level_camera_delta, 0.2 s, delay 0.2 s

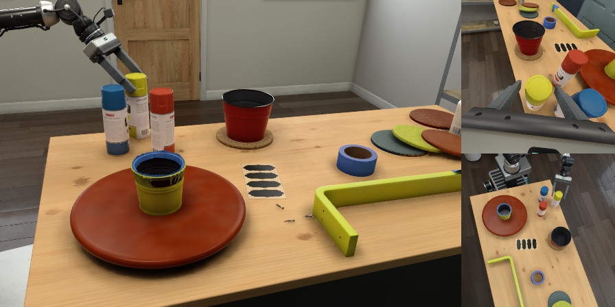R -263 402 1217, 68 72 -12, -18 0 -98, 89. Camera 574, 2 46 89, 100 -4 0

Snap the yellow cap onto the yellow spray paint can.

R491457501500500500511
